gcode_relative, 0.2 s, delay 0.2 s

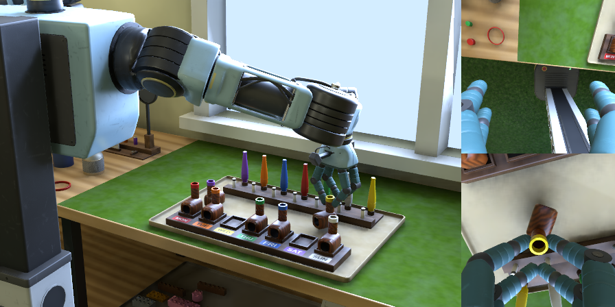R 487 -399 857, 0 0 -100, 31 95 0, 13, tips 19 -14 130, 19 15 131, -19 6 128, -19 -7 128. L 324 181 1087, 0 0 -100, 0 -100 0, 112, tips 19 66 131, 19 -66 131, -19 -66 131, -19 66 131. Base. Camera -828 -816 1439, 84 43 -33, 46 -89 -1

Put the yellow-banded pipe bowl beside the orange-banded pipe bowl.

T1 G91 G1 X-6.5 Y50.2 Z18.1 A0.0 B-0.1 C7.7 S0.0
T2 G91 G1 X-0.3 Y-0.1 Z0.1
